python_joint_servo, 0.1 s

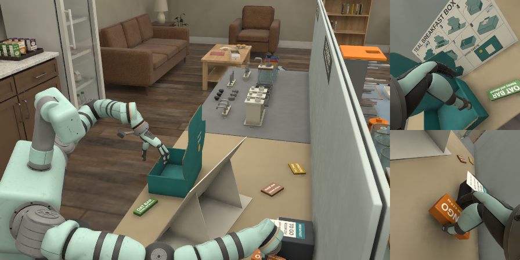R joints 84 41 -33 37 106 -83 -22, 743 -255 32, -1 0 -100, 66 75 -1, 42, tips 13 13 104, 18 67 105, 3 68 105. L joints 76 88 -34 133 111 -85 63, 469 198 180, 0 0 -100, -86 50 0, 70, tips 12 2 105, 18 -81 105, 4 -81 105. Torso joints 125. Base. Camera 322 -1062 878, 21 88 -41, 97 -24 -1
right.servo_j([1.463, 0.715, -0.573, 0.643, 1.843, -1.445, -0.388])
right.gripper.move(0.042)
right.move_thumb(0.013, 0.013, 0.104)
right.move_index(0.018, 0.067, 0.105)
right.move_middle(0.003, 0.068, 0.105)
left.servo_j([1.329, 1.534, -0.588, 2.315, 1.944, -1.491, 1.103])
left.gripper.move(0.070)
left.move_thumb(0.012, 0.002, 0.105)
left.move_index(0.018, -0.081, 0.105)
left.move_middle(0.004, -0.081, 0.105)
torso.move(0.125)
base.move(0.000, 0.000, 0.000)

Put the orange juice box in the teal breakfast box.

right.servo_j([1.435, 0.830, -0.556, 0.853, 1.889, -1.540, -0.210])
right.gripper.move(0.027)
right.move_thumb(0.014, 0.028, 0.101)
right.move_index(0.017, 0.056, 0.103)
right.move_middle(0.003, 0.063, 0.104)
left.servo_j([1.329, 1.534, -0.588, 2.317, 1.943, -1.492, 1.105])
left.gripper.move(0.069)
left.move_index(0.018, -0.080, 0.105)
